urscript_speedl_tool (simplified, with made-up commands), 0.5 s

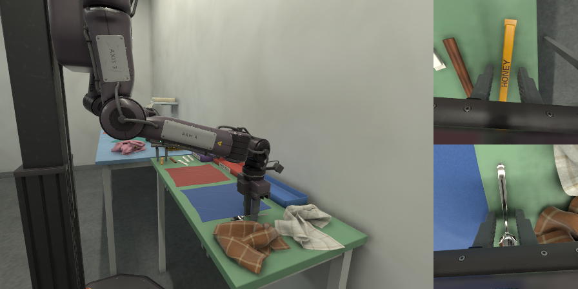R 117 350 628, 0 100 0, 44 0 -90, 28. L -296 350 1204, 0 100 0, -98 0 -21, 34. Base. Camera 365, 1 21 98, 100 -3 0

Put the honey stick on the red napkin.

right: speedl(in_tool([-0.001, 0.000, 0.000, 0.00, 0.00, 0.00]), a=5)
right: rq_move(190)
left: speedl(in_tool([-0.001, 0.000, 0.005, 0.00, 0.00, 0.00]), a=5)
left: rq_move(176)
set_base([0.000, 0.000, 0.000])
